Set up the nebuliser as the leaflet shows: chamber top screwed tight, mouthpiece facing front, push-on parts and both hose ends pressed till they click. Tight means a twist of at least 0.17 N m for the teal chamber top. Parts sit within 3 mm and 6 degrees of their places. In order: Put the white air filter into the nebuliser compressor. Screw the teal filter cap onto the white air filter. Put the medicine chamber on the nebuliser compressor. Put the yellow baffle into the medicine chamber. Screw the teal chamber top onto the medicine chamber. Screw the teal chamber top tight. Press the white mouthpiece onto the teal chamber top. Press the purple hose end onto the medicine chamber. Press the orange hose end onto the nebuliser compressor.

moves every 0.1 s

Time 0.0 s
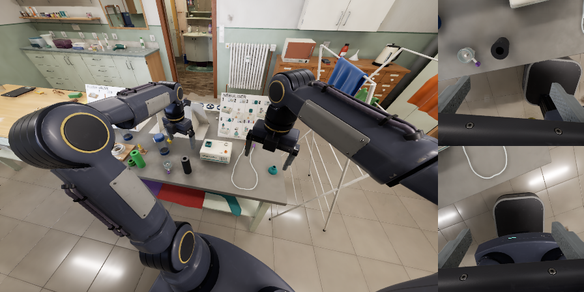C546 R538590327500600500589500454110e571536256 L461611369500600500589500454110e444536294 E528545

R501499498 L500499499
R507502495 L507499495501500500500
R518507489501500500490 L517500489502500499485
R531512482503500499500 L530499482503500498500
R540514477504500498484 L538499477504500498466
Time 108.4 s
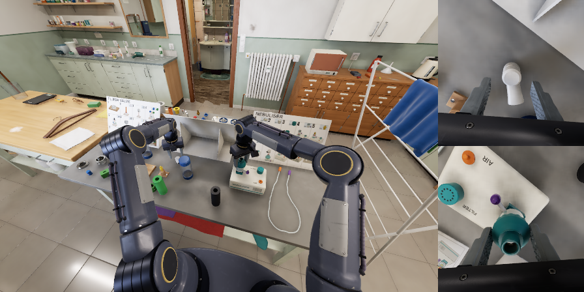C544 R528641372501600500412501453050e575570310 L437663404500600500597500526054e432572332 E514543

R501504499
hold
hold
R501500499501502500500
R501500498501518500500
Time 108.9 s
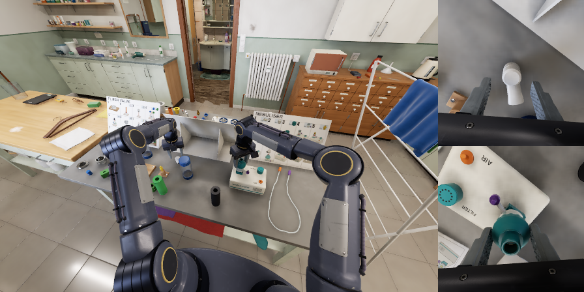C544 R529642372501600500411501454050e575571310 L437663404500600500597500526054e432572332 E514543

R501501498500537500500
R501501499500547500500
R501501499500549500500
R500501499500550500500
R500502499500550500500
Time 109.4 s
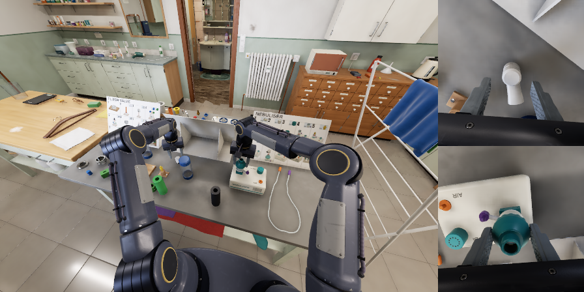C544 R529642372501600500408501538050e572567309 L437663404500600500597500526054e432572332 E514543

R500502499500550500500
R500501499500549500500
R500501499500550500500
R500501499500550500500
R500501499500550500500
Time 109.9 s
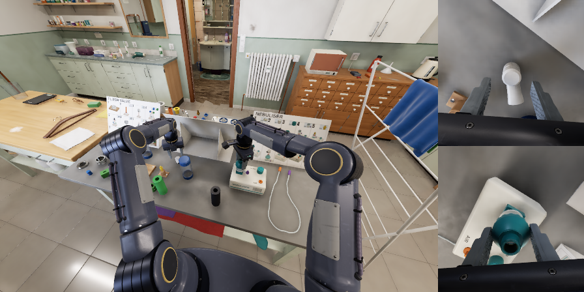C544 R529642372500600499471501596050e567564307 L437663404500600500597500526054e432572332 E514543

R500501499500550500500
R500501499500550500500
R500501499500550500500
R500501499501550500500
R500501499501550500500
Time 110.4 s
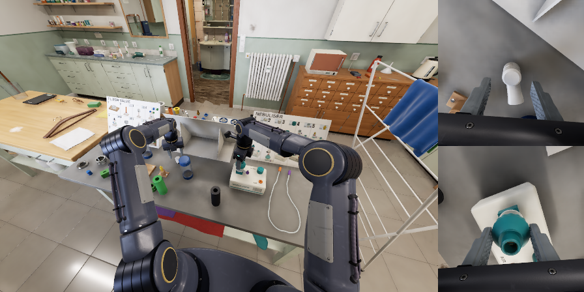C544 R529642372500600499557501582050e562560305 L437663404500600500597500526054e432572332 E514543

R500501499501549500500
R500502500500550501500
R500502500500550501500
R500501500500551500500
R500501499501550500500
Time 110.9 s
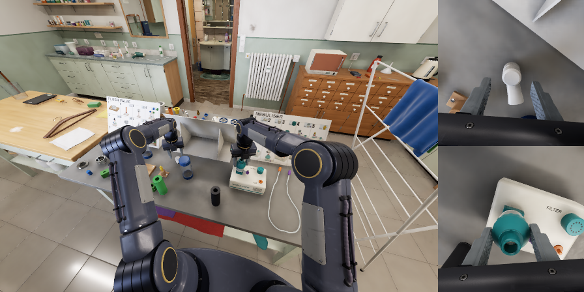C544 R529643372499600499600501506050e557558303 L437663404500600500597500526054e432572332 E514543

R500502499501550500500
R500502500501550500500
R500501500500551500500
R500501500500550500500
R501501500501550500500
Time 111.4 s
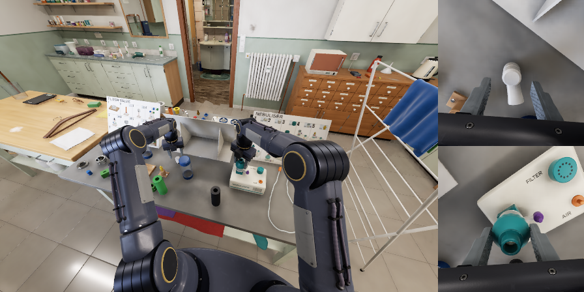C544 R529643372500600500567500426050e550556301 L437663404500600500597500526054e432572332 E514543

R501502499501550500500
R501501500501550500500
R501501500500549500500
R501502500500549500500
R501501499501551499500
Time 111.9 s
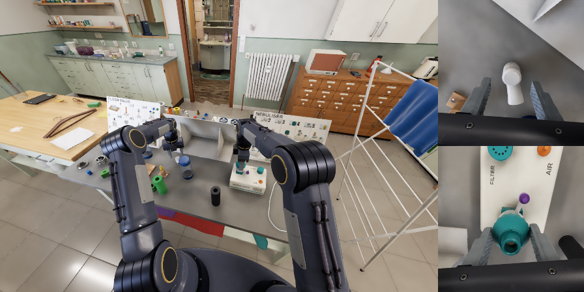C544 R529643372500600500485500401050e543556299 L437663404500600500597500526054e432572332 E514543

R501502499501550499500
R501501499501549500500
R501501499500550500500
R501502499500549499500
R501502499500536499500
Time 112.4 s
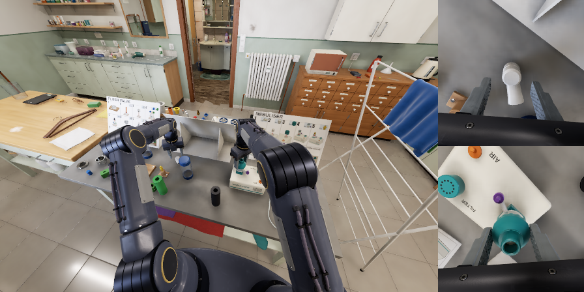C544 R529643372501600500414501448050e535557298 L437663404500600500597500526054e432572332 E514543

hold
R501501499500504500500
hold
hold
R501499499
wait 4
R501499499500500500512
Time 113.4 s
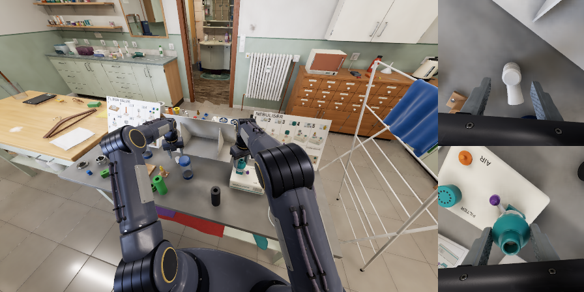C544 R529643372501600500411500455050e534558298 L437663404500600500597500526054e432572332 E514543

hold
hold
hold
hold
hold
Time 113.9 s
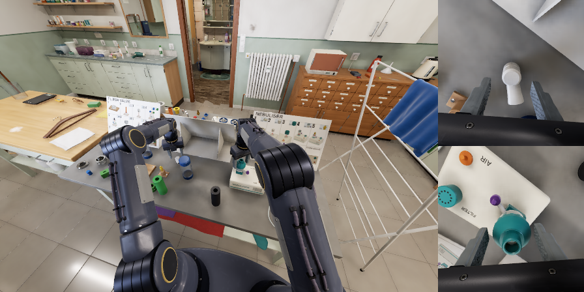C544 R529643372501600499411500455062e534558298 L437663404500600500597500526054e432572332 E514543

R500500499501487500500
R500501499501466500500
R501501498500450500500
R501500498500443500500
R501500499500443500500
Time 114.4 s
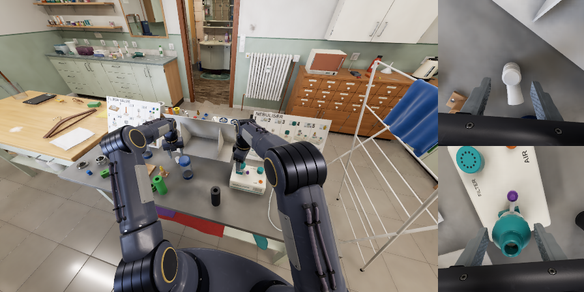C544 R529643372501600501463501407062e539556299 L437663404500600500597500526054e432572332 E514543

R500500499500443500500
R500499499500444500500
R501499499500444500500
R501499499500444501500
R500499499500443501500
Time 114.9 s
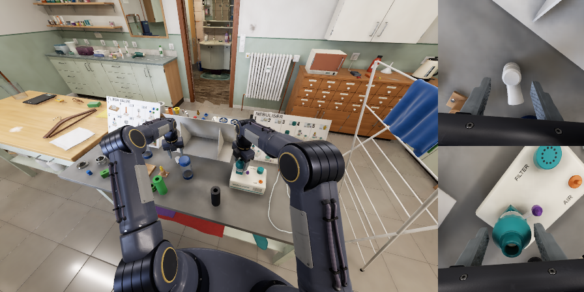C544 R529643372500600501560501420062e547556300 L437663404500600500597500526054e432572332 E514543

R501499499500443500500
R501499498500444500500
R501499498500444500500
R500500499500443500500
R500500499500444500500
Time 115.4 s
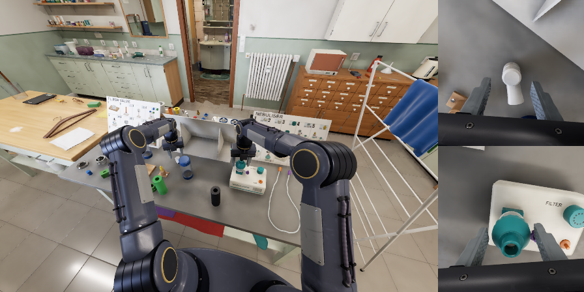C544 R528643372499600500600501510062e555558302 L437663404500600500597500526054e432572332 E514543

R501500499500443500500
R501499498500444500500
R500499498500444500500
R500499499500443500500
R501500499500443500500
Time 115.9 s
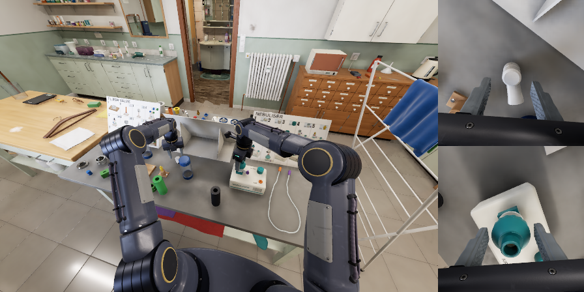C544 R528643372500600499543501590062e562560305 L437663404500600500597500526054e432572332 E514543

R501500499500443500500
R501499498500444500500
R501499498500443500500
R501499499500443500500
R501500499500443500500
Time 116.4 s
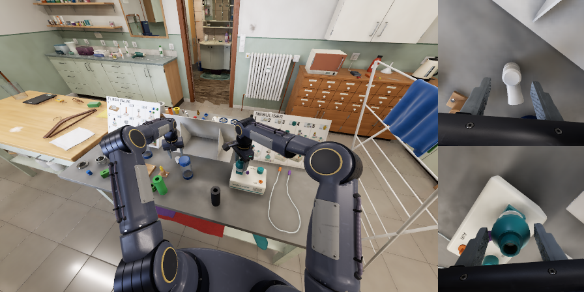C544 R529643372501600499446501584062e567564307 L437663404500600500597500526054e432572332 E514543

R500500499500444500500
R500500499500444500500
R501499499500444501500
R501499499500443501500
R501499498500443500500
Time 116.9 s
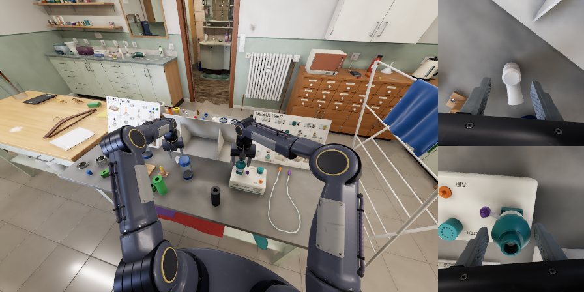C544 R529643372501600500400501509062e572568309 L437663404500600500597500526054e432572332 E514543

R500499499500454500500
R501499499500477500500
hold
hold
R500499499500500500460
R500499499500500500460
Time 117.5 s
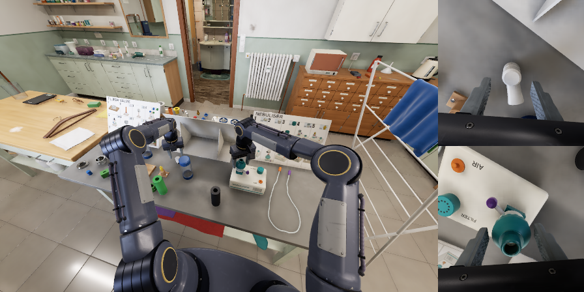C544 R529643372501600500405501468062e574569310 L437663404500600500597500526054e432572332 E514543

R500500499500500500460
hold
R501499498500500500460
R501499498501500500490
R501499499501500500490
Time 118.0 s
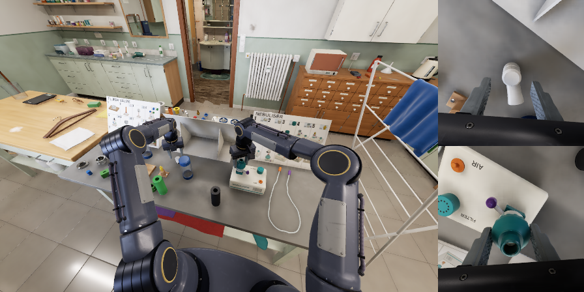C544 R528644372501600500405501468050e574569309 L437663404500600500597500526054e432572332 E514543

R501499499500500500490
hold
hold
hold
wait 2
R501500499500511500500
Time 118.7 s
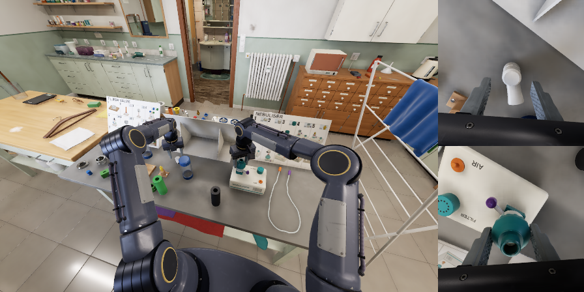C544 R528644372501600500405501469050e574569310 L437663404500600500597500526054e432572332 E514543

R501501498500530500500
R501502498500544500500
R501503498500549500500
R501503498500550500500
R500502498500550500500
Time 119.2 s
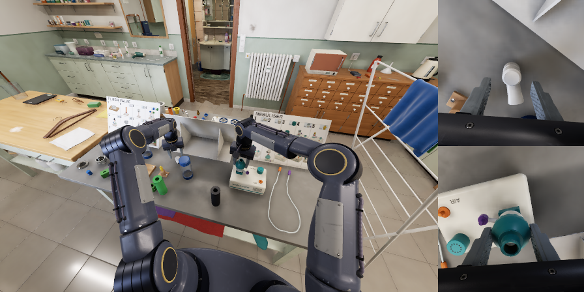C544 R529644372500600500411501546050e571566308 L437663404500600500597500526054e432572332 E514543

R500502498500550500500
R500502499500550500500
R500502499500549500500
R500502499500549500500
R500502499500550500500
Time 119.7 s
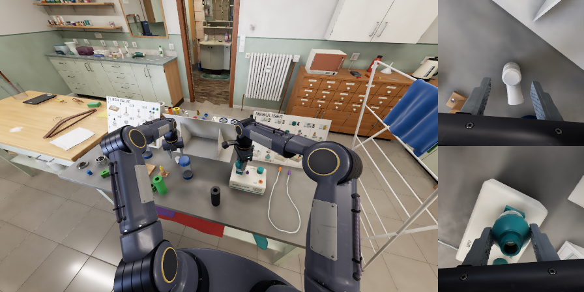C544 R529644372500600499480501598050e566563307 L437663404500600500597500526054e432572332 E514543

R500502499500550500500
R500502499500550500500
R500502499500550500500
R500502499500550500500
R500501499500550500500
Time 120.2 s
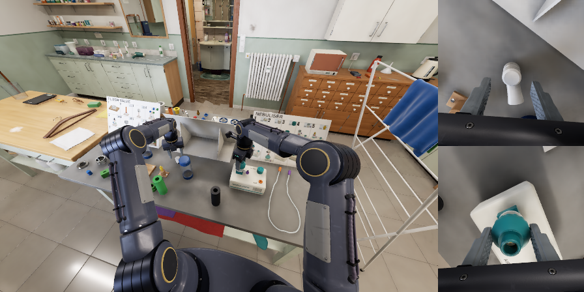C544 R529644372499600499564501577050e561560305 L437663404500600500597500526054e432572332 E514543

R500502499501549500500
R500502500501549500500
R500502500500550500500
R500502500500550500500
R500502500501550500500
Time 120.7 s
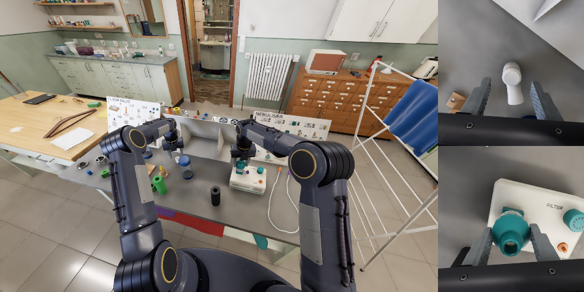C544 R528644372499600500600501497050e554558303 L437663404500600500597500526054e432572332 E514543

R500502500501549500500
R501502500501549500500
R501502500501550500500
R501502500501549500500
R501501500500549500500
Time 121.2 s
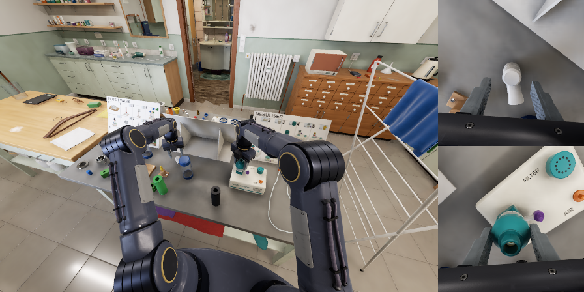C544 R528644372500600501568501427050e548556301 L437663404500600500597500526054e432572332 E514543

R501502500500550500500
R501502500501551500500
R501502499501550500500
R501502499501550500500
R501502499500550500500
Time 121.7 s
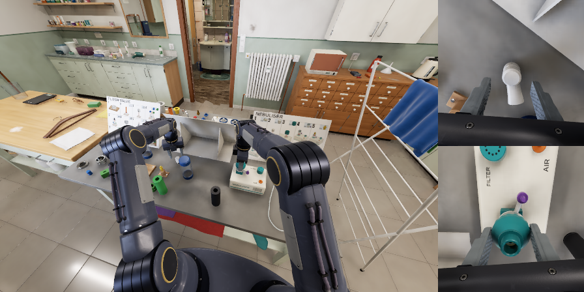C544 R528644372500600501477501403050e540556299 L437663404500600500597500526054e432572332 E514543

R501502499500550500500
R501502499500550499500
R501502499500544499500
R501502499500534500500
R501502499500528500500
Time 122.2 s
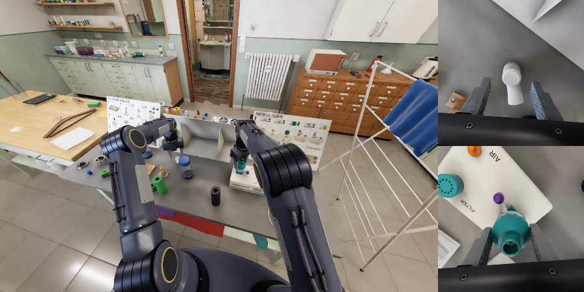C544 R529644372501600500416501445050e533558298 L437663404500600500597500526054e432572332 E514543

R501502499500526500500
R501502499500520500500
R501502498501510500500
hold
R501502498500501500500
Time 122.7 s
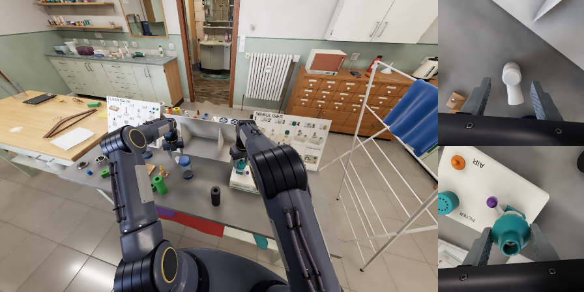C544 R529644372501600500407501464050e531558298 L437663404500600500597500526054e432572332 E514543

hold
hold
L500501500500494501500
L500502501500488501500
L500503502501485500500
L500504501501485500500
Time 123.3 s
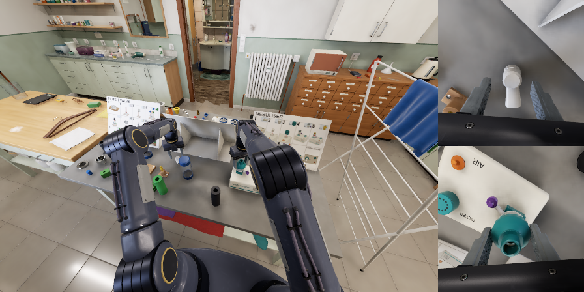C544 R529644372501600500406501465050e531558298 L437664404499600500592500539054e433572333 E514543

L501509500500489500500
L501514500500494500500
L500517500500497500500
L500516499
L501510499
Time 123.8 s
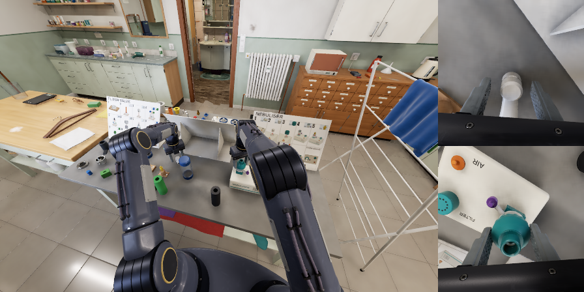C544 R529644372501600500406501465050e531558298 L437671405500600500587500549054e434576335 E514543

hold
hold
R501502498500501500522 L501499499500501500460
L501499499500500500460
L501499499500500500460
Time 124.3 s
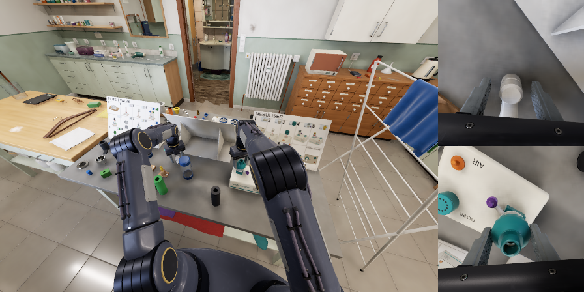C544 R529644372501600500406501465054e531558298 L437672405500600500587500549054e434577335 E514543

hold
L500498499501500500460
L500498498501500500467
hold
hold
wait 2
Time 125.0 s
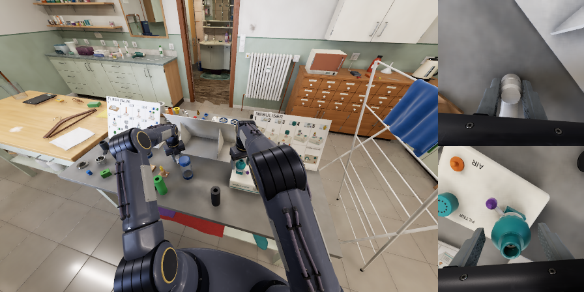C544 R529645372501600500406501465072e531559298 L437672405500600500587500549028e433576335 E514543

R501485499
R501470499500497500500
R502458500502483499500
R504456500503467497500 L501497499
R507457500503458497500 L501486499
